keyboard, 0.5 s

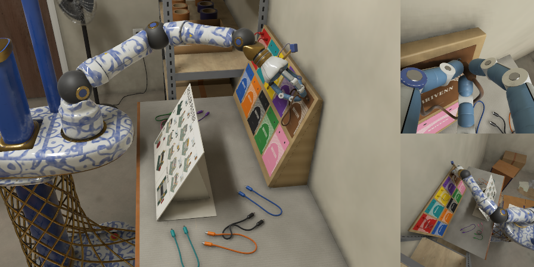R 308 623 1104, 69 52 -51, -63 8 -77, 9, tips 0 -14 147, 12 4 147, -11 4 147. Base. Camera 963, 0 57 82, 100 1 0

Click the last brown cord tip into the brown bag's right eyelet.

> d5 f4 s1 x9
